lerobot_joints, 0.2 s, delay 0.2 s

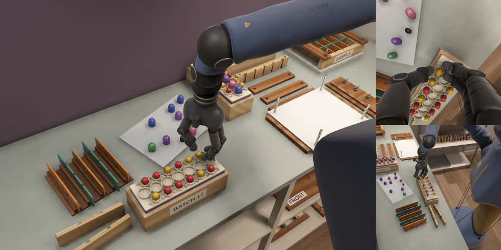R joints 124 16 -114 115 -63 24 -43, 636 45 119, 0 1 -100, -63 -77 0, 17, tips 0 -20 177, 15 18 178, -15 21 178. Torso joints 592. Camera -24 235 866, 70 -16 -69, -18 -98 4
{"j1.pos": 123.7, "j2.pos": 15.5, "j3.pos": -114.0, "j4.pos": 114.7, "j5.pos": -63.4, "j6.pos": 23.5, "j7.pos": -42.9, "grip.pos": 11, "thumb_x.pos": 0.0, "thumb_y.pos": -20.4, "thumb_z.pos": 176.9, "index_x.pos": 15.2, "index_y.pos": 17.7, "index_z.pos": 177.9, "middle_x.pos": -15.2, "middle_y.pos": 21.2, "middle_z.pos": 178.3, "t1.pos": 592.4}

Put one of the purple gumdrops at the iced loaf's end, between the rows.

{"j1.pos": 125.1, "j2.pos": 15.3, "j3.pos": -113.5, "j4.pos": 113.3, "j5.pos": -64.2, "j6.pos": 25.6, "j7.pos": -43.4, "grip.pos": 11, "thumb_x.pos": 0.0, "thumb_y.pos": -20.2, "thumb_z.pos": 176.9, "index_x.pos": 15.2, "index_y.pos": 18.8, "index_z.pos": 178.1, "middle_x.pos": -15.2, "middle_y.pos": 19.8, "middle_z.pos": 178.4, "t1.pos": 593.2}
